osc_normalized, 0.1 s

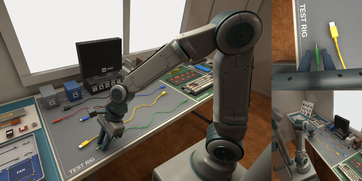R 300 379 15, -4 41 -91, 99 11 1, 26. Camera -73 477 505, 71 -45 -54, -51 -86 4

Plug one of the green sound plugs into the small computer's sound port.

[0.001, -0.002, 0.006, 0.000, 0.000, 0.000, 0.53]
